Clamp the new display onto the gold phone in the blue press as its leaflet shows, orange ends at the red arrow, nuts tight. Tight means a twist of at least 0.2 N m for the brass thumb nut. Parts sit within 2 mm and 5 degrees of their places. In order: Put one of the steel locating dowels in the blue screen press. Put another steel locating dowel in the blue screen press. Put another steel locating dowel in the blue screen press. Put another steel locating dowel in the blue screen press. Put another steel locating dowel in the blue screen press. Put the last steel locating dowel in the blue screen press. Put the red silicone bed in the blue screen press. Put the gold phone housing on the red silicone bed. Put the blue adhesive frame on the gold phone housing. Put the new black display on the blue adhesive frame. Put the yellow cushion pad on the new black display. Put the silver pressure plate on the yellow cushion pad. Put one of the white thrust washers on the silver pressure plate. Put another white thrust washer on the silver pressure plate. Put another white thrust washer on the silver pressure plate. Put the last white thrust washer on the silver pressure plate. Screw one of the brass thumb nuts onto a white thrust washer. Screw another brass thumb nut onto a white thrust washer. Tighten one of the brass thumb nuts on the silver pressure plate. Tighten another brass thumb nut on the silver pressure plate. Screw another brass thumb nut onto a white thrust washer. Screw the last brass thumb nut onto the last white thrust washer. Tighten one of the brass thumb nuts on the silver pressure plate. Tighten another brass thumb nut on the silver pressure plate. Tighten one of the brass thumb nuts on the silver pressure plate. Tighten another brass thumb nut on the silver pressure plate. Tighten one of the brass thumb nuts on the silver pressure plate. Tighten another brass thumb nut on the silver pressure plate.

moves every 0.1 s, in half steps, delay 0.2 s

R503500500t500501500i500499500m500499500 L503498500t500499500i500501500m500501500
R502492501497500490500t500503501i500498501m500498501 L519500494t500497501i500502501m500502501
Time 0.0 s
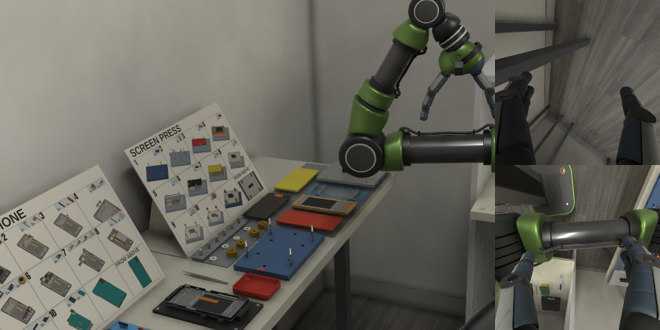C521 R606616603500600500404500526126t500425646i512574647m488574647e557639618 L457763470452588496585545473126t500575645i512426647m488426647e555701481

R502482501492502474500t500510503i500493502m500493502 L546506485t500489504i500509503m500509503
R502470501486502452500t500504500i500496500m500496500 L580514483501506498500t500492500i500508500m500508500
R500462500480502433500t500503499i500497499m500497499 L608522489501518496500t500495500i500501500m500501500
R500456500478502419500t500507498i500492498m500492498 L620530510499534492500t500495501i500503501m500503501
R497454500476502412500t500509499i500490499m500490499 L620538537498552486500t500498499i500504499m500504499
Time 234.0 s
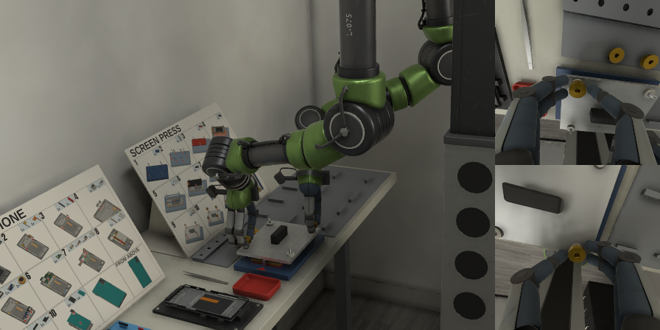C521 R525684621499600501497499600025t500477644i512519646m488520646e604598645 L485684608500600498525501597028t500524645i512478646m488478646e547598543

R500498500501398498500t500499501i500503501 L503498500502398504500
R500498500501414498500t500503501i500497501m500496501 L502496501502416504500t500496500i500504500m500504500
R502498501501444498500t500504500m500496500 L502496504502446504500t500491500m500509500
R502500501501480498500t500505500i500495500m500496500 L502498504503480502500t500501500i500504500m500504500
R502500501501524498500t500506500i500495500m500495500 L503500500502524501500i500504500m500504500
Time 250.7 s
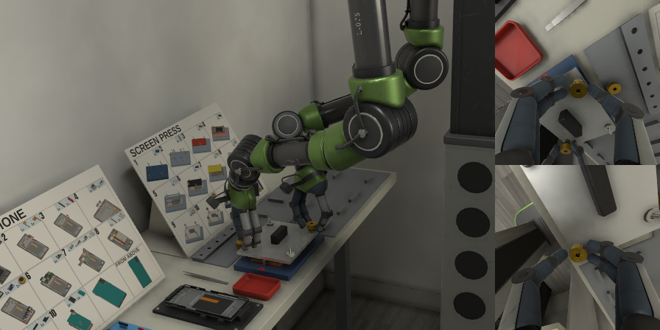C521 R526684621499600500431499573028t500477645i512522647m488522646e595599644 L486685607501600499455502589029t500524645i512478646m488478646e552598538

R500500500501536498500t500500499i500494500m500494500 L503498500500536500500t500490495i500507497m500505497
R502498501500566500500t500506498i500496499m500496499 L504498498500566500500t500483491i500512495m500511495
R502498501500590500500t500514495i500492497m500492497 L503498500500588500500t500481491i500512495m500512495
R503498500500610500500t500521491i500488494m500488494 L504498498502610501500t500479491i500512496m500513496
R503498500502626501500t500522490i500487494m500488494 L504496498502626501500
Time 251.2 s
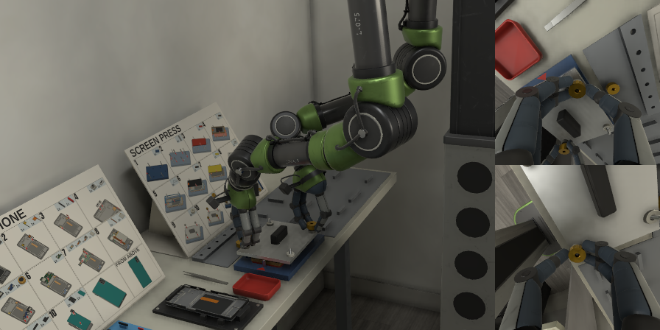C521 R525684622500600500440500580018t500480646i512515647m488515647e594599644 L485685608500600499465501594016t500518644i512486644m488485644e552598538

R503498500500634503500t500521491i500488495m500489496 L503496500503636500500i500510497
R502498501500636503500t500522490i500487494m500488495 L503496500501638498500
R502498501499638502500i500486494m500487495 L503496500500638497500
R503498502499630502500 L502496497500630497500
R504498501499612504500t500522490 L502496497500614497500
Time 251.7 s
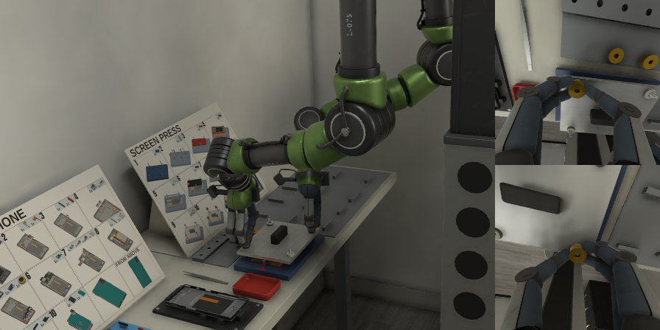C521 R525685621501600501529499596015t500482645i512514646m488514646e609598645 L485685608498600500554501584015t500518644i512486645m488485645e544599546

R504498501499596504500 L502496497500598497500
R504498501500580503500t500516493i500490496m500491496 L501496498500582497500t500486495i500508497m500509497
R503498500500552503500t500505498i500497499m500497499 L501498498498554499500t500496499i500502499m500503499
R503498500500518503500t500499500i500501500m500501500 L501498498498520499500t500501500i500499500m500499500
R503498500502478501500t500498500i500502500m500502500 L501498498498478499500t500502500i500498500m500498500
